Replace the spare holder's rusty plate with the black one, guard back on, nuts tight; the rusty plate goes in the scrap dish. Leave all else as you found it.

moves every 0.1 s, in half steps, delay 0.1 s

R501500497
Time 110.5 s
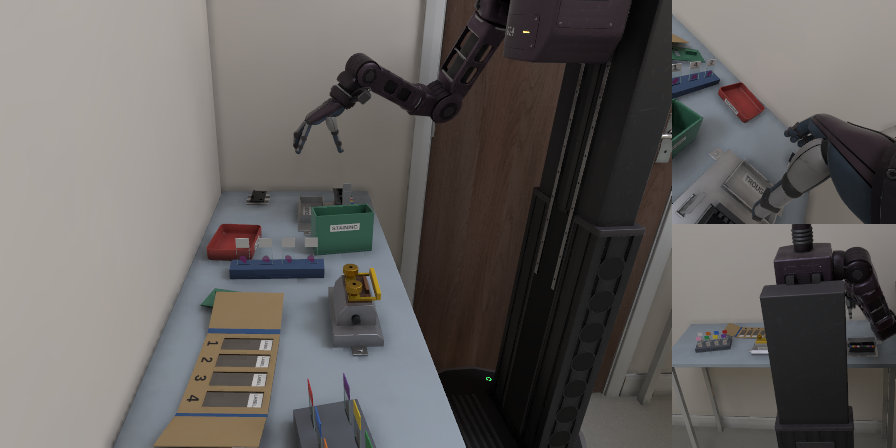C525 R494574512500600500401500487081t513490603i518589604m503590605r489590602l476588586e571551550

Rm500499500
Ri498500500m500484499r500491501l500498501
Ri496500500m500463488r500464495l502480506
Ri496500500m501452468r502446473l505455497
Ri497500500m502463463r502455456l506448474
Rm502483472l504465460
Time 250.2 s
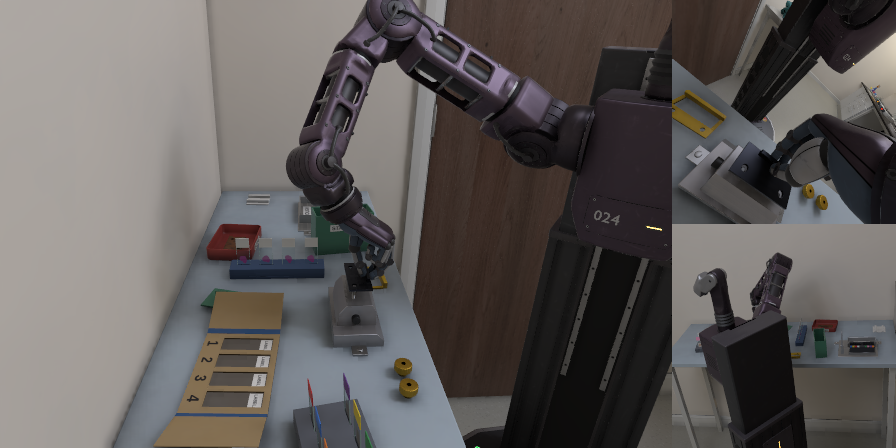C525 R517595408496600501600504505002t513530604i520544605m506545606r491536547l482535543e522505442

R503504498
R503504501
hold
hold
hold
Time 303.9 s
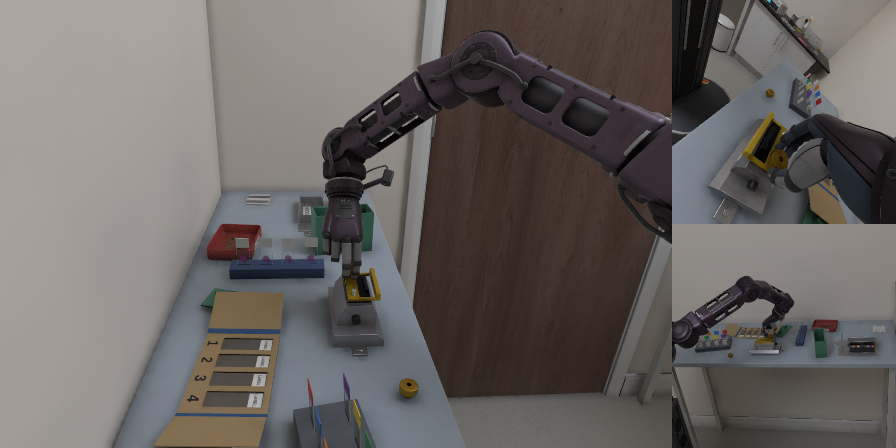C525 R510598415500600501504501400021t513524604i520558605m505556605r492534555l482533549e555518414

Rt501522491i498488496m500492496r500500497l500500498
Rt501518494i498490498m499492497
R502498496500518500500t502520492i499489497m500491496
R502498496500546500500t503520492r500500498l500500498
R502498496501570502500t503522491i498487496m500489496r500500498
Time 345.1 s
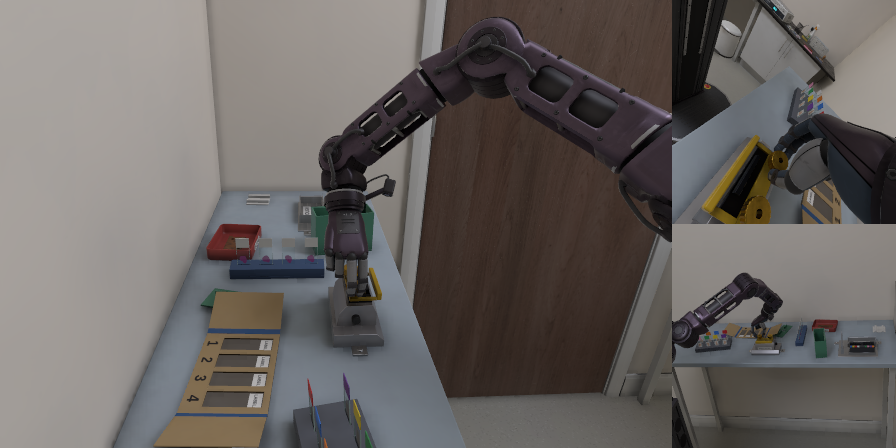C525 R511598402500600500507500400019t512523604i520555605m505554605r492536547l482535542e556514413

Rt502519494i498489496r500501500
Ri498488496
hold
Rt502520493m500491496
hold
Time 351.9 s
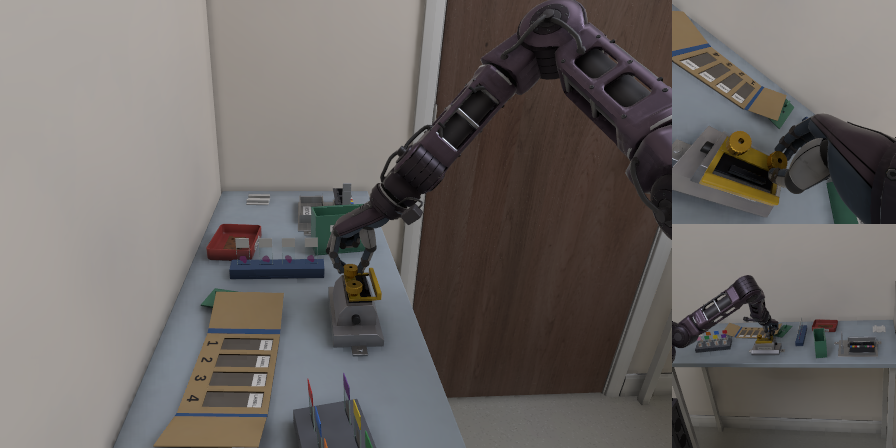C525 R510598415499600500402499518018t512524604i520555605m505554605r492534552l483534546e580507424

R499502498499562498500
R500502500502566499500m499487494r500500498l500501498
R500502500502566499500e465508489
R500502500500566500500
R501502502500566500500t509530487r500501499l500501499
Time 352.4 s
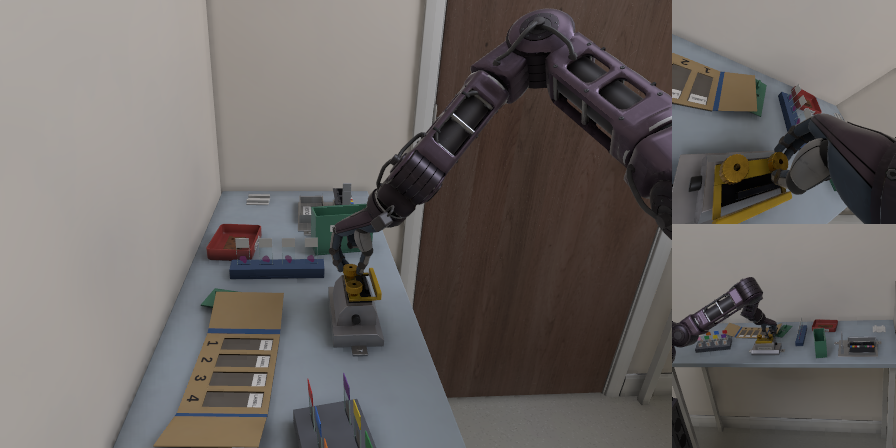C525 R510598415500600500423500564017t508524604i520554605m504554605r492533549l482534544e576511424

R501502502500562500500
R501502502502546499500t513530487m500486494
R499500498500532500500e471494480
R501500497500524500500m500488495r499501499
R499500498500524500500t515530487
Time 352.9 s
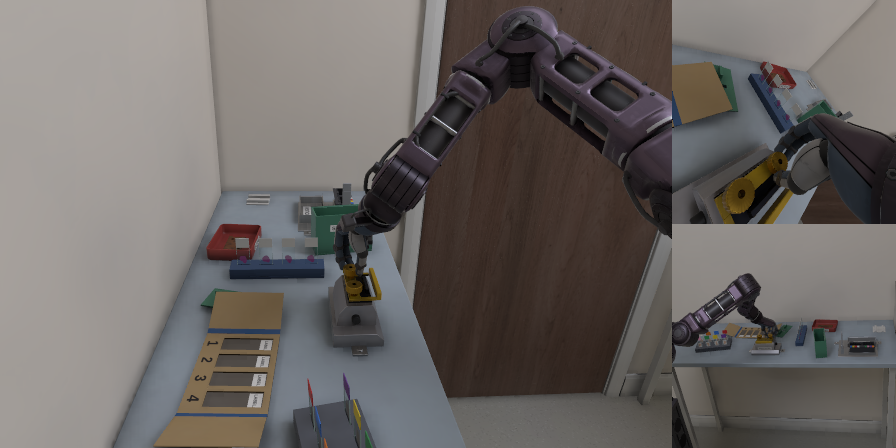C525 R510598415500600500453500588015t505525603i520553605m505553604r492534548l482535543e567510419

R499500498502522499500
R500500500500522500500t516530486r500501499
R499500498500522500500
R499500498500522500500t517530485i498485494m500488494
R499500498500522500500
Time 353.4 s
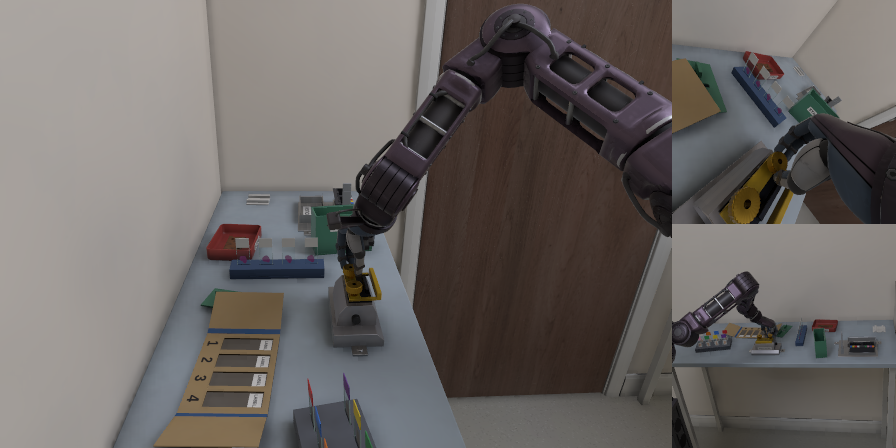C525 R510598415500600500470500595015t505526603i520553605m504553605r492536547l482535543e564510416

R499500498500498500500t518530485
hold
Rt519530486i496484494
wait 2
R499500498500500500500t519531485
hold
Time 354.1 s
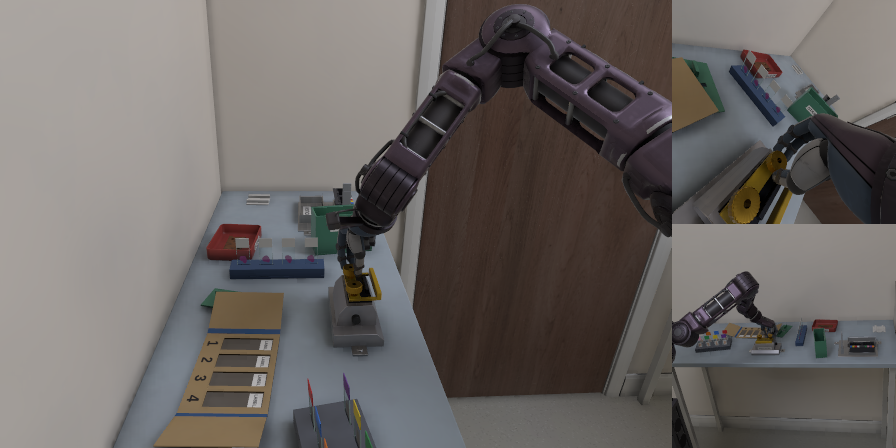C525 R511598415500600500470500595015t507526603i522554605m505553604r492536547l482535543e563510416

hold
Ri495482493
Rt514528487i496483493m500490495
Rt508513496i498492498m500495498
Rt500499500i501500500m500501500
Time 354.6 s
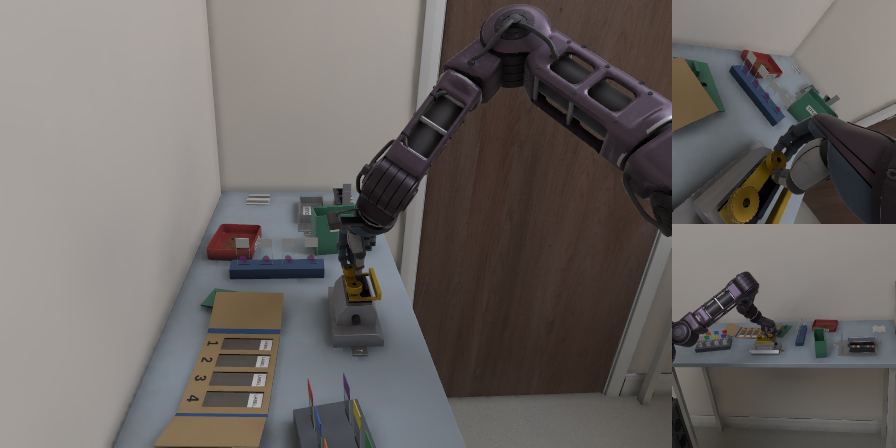C525 R511598415500600500470500595016t508525603i521554605m505552604r492536547l482535543e563510416

Rt500497500i500503500m500503500
Rt501496500i500505500m500505500
Rt504493500i500508500m500508500r500499502l500499501
Rt506493501i499505500m500507501r500498505l500498505
Rt505495501i498502500m500503501r500499504l500499504
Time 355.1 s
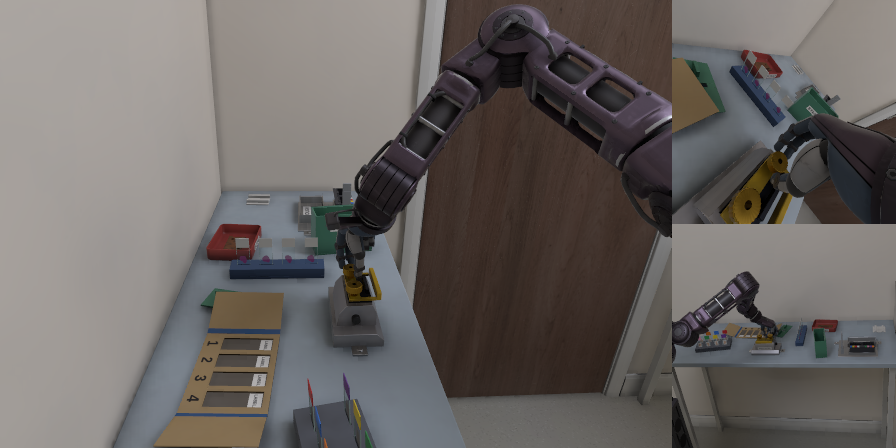C525 R510598415500600500470500595026t508520603i522559605m505558604r492536547l482535543e563510416

Rt502499501
R501484497500480500500t501501500r500500502l500500501
R501464497500450500500t500499500i500503500m500503500l500500501
R511442498500416500500t500487500i500515500m500515500e599482547
R523430500500394500500r500500502l500500501e630476547
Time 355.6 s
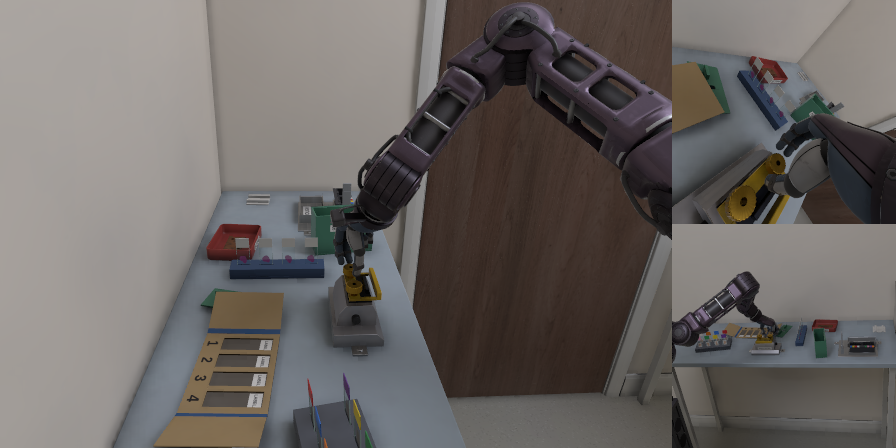C525 R510595415500600500457500590032t512516604i520561605m505561605r492534552l481533547e567509418

R535432500500392500500l501500501e631468529
R540440496500400500500r500500502l501500501e610452500
R542448495500408500500r500500502l500500501e575428465
R534454498500424500500l500500501e545430455
R523460502501444502500e545476489
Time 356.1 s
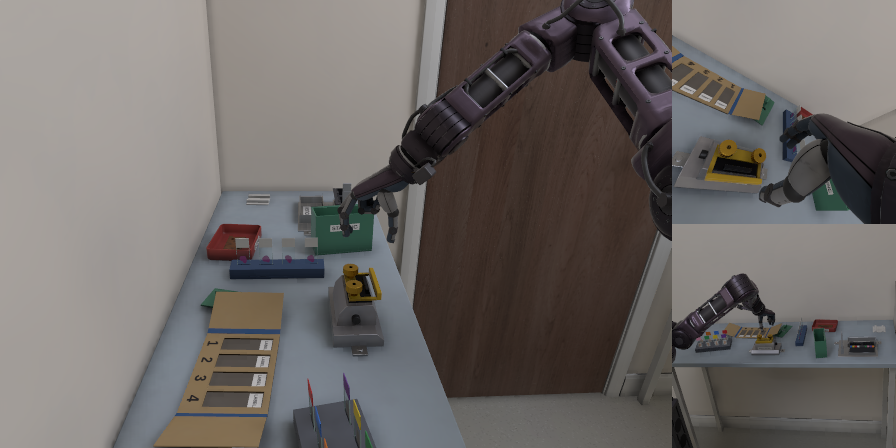C525 R518581415501600500404501527060t512503604i520576605m505576605r492534555l482533549e594499422

R515470502501456502500
R513484499500468500500
hold
hold
hold
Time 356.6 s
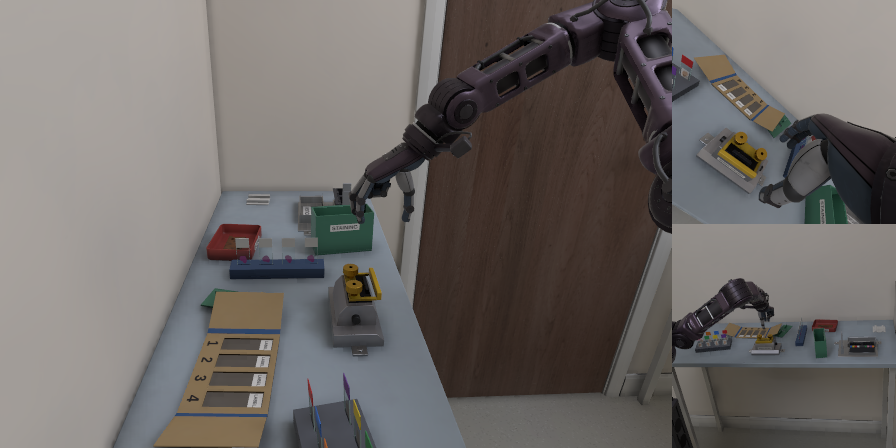C525 R522574416500600500400500494060t512503604i520576605m505576605r492534555l482533549e605501424

hold
hold
R500502500
hold
hold
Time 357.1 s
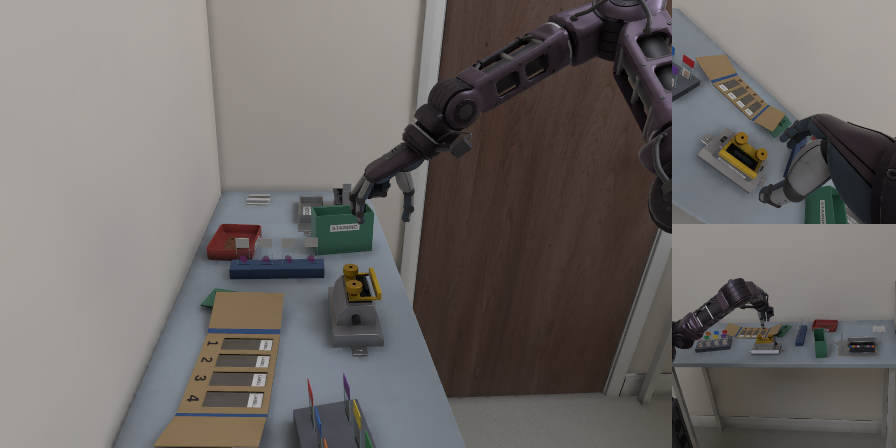C525 R522574415500600500400500494060t512503604i520576605m505576605r492534555l482533549e605500424

hold
R494510490500502500500t500510500i500490500m500490500l501499501
R487520482500504500500t500512500i500487500m500488500
R480530475500506500500t500512500i500488500m500488500
R478532471500506500500t500504500i499498500m500498500e446484482
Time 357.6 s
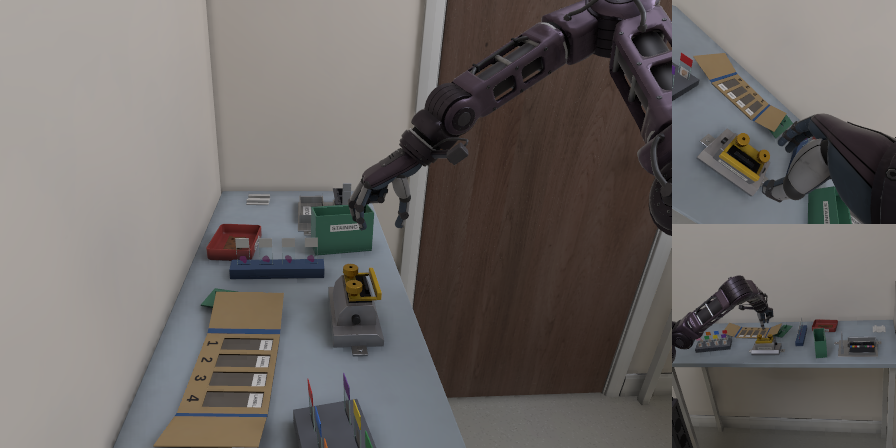C525 R521577414500600500400500495042t512512605i520566605m505566605r492534556l482533550e602499423

R478534469500506500500t501514497i499494499m500494498r500500498l500500498e458508500
R479532470500508500500t500501500i500498500m500498500r500500499l500501500
R480532472500508500500t501513498i500491499m500492499r500500498l500501499
R479532473500508500500t500495501i500501500m500501501r500500501l500500501
R478532471501508502500
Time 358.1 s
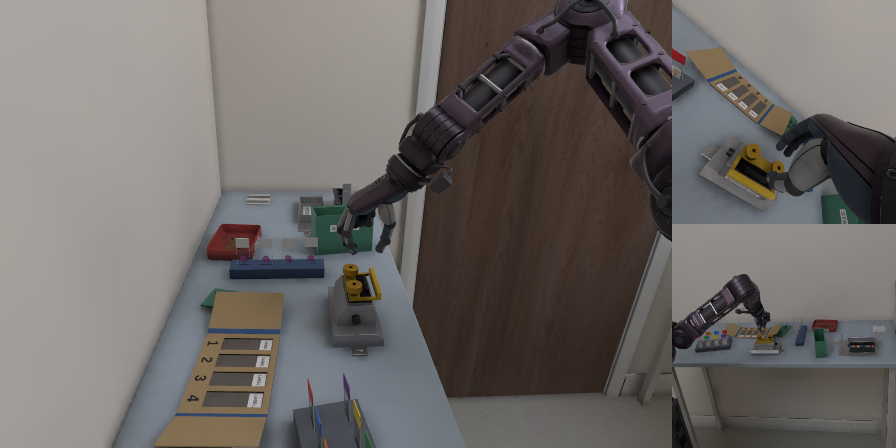C525 R515585407501600500400501501024t513523604i520559605m505559605r492534554l482533549e591502424

R479532473499508503500i500504501
R484530477499506503500
R488530481500504500500t500499500
R493528488500504500500
R496528493500502500500t500506500i500493500m500494500
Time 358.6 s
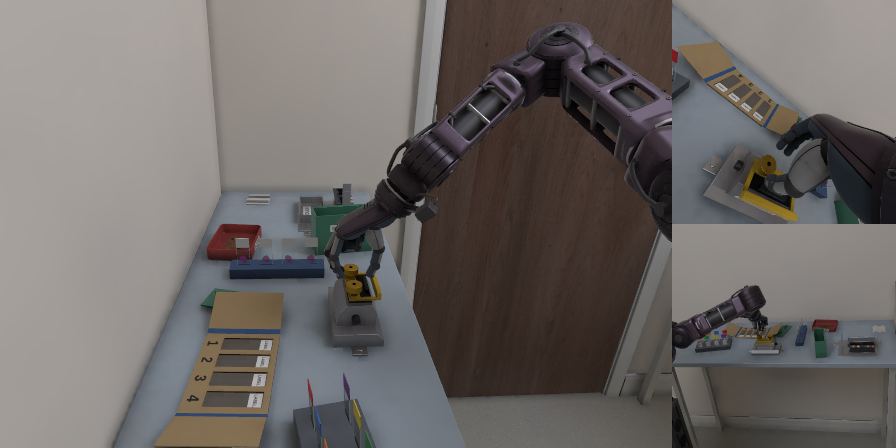C525 R511593402500600500400500507033t513517604i520562606m505562605r492534555l482533550e586515429

R501526497t500512500i500488500m500488500
R501524497t500504500i500496500m500497500
R501516497t501512497i499495498m500496498r500500499l500500499
Rt502523492i498491496m500493496r500500497l500500498
Rt503530487i498486494m500488494l501500498
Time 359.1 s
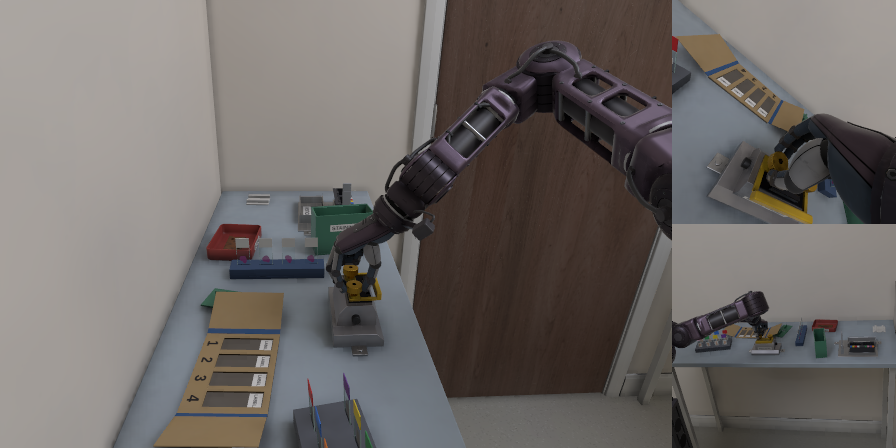C525 R511598402500600500400500507020t513522604i520555605m505555604r492534555l482533550e584521431

Rl501500498
Rt504530487i498484495m499487495r500500498l501500498
R497498499500514500500r500500498
R497500499500538500500r500500498l500500498
R497500499500558500500m500488495r500500498l500500498e475514497
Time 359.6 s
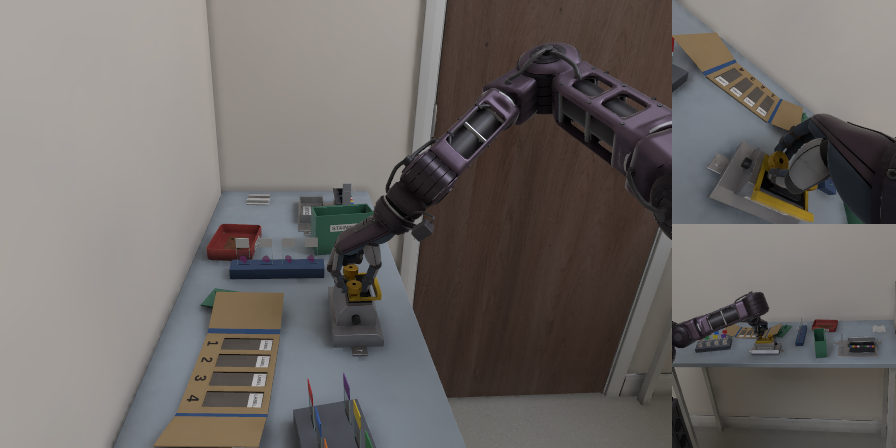C525 R511598401500600500401500513018t512524604i519554605m504554604r492534551l483533547e584522431

R498500501500566500500
R498500501500568500500i498486494m500487494r500500498l500500498
R498500501502568499500t510530487i498487495r500501498l500501498
R500500500502560499500t513530487
R499500498501544502500
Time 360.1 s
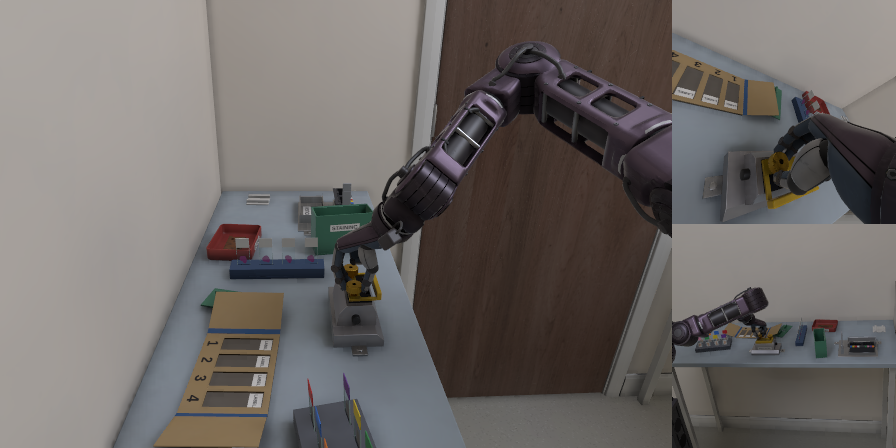C525 R511598402500600500421500562015t505525603i520553605m504553604r492534548l482533544e575521428

R499500498501530502500t515530487i497486495r499501499l500501499e472482477
R499498498500524500500t517530487e473476475
R501500497500494500500e506506506
Rt518530486r500501499l500501500e519518519
hold
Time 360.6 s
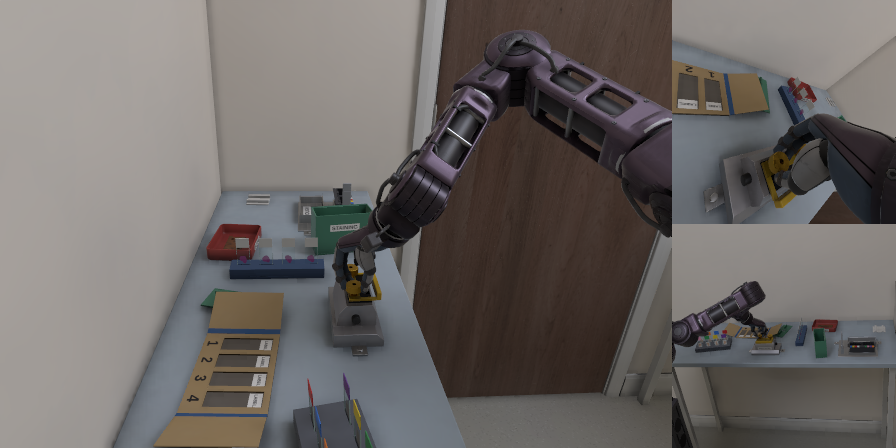C525 R511598402499600500431500572015t504525603i521552605m504553604r491535547l482535543e568518423

R499500498t518530486i497485494
hold
Rt512519494i497490497m500493497
Rt502503500i499499500m500499500
Rt500498500i500502500m500502500
Rt500497500i500504500m500504500
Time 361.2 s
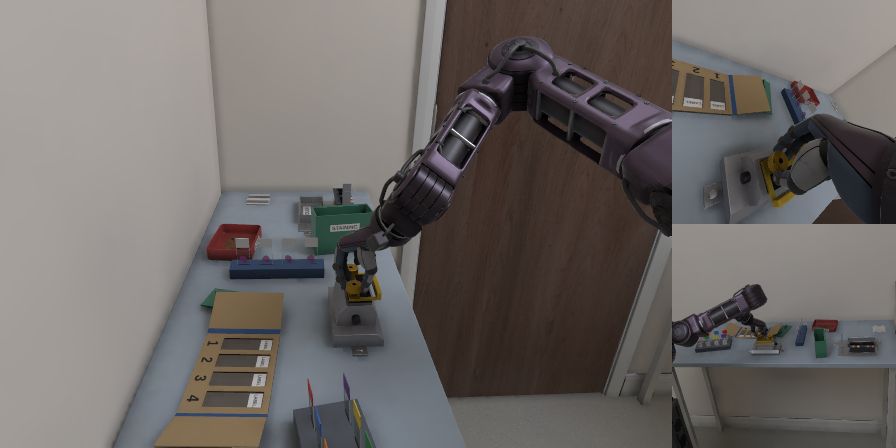C525 R511598402499600500429499571016t506524603i521553605m504553604r492536547l482535543e570520425

Rt502493500i500507500m500507500r500499501l500499501
Rt506493501i499507500m500508501l500500502
Rt508494501i499504500m501504501r500499505l500499503
Rt506498501r500499504l501498505
R501492497500492500500t503501500
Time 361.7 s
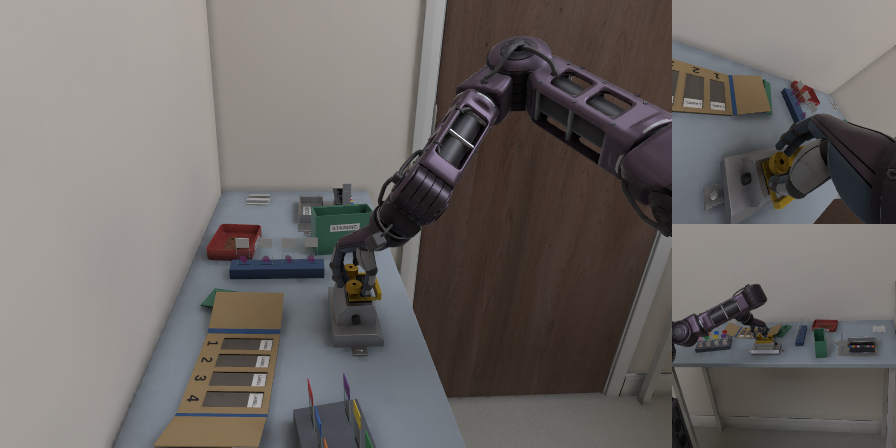C525 R511599402499600500430500571032t509517604i520561605m505562605r492535548l481535544e570520425

R502478499500470500500r500498503l500500502
R504462502501448497500t500492500i500510500m500509500r500499503l500500501
R510454508501440497500t500486500i500514500m500514500r500500502l500500501
R511450510502438499500i500513500m500513500r500500501l501499502
R517452516500444500500r500501501l500500501e583512524
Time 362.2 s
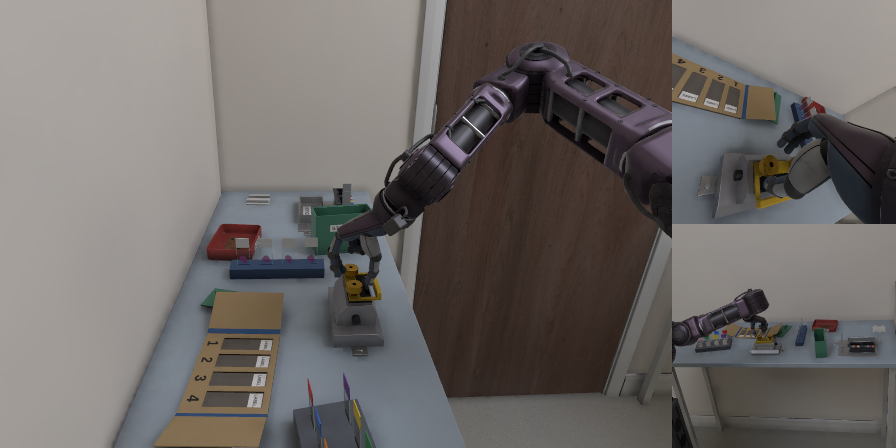C525 R511592403501600500413501549045t512511605i520569606m505568605r492533554l482533548e581522430

R525452525500452500500l500500501e575466503
R533450534500458500500r500501501
R538446542502460499500r500500501
R537448545500462500500
R530456538501470502500
